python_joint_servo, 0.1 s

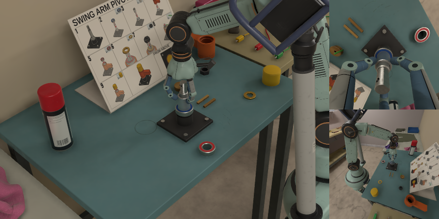R joints -28 5 101 -5 67 -77, 379 188 121, 0 -1 -100, -28 96 -1, 37, tips 0 -28 147, 22 12 147, -23 12 147. Torso joints 247. Base. Camera -506 1112 1104, 56 -53 -63, -72 -70 -5
arm.servo_j([-0.482, 0.079, 1.754, -0.093, 1.170, -1.339])
arm.gripper.move(0.037)
arm.move_thumb(0.000, -0.028, 0.147)
arm.move_index(0.022, 0.012, 0.147)
arm.move_middle(-0.023, 0.012, 0.147)
torso.move(0.247)
base.move(0.000, 0.000, 0.000)

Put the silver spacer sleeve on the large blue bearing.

arm.servo_j([-0.482, 0.080, 1.755, -0.092, 1.169, -1.340])
arm.gripper.move(0.049)
arm.move_thumb(0.000, -0.034, 0.147)
arm.move_index(0.029, 0.016, 0.147)
arm.move_middle(-0.029, 0.016, 0.147)
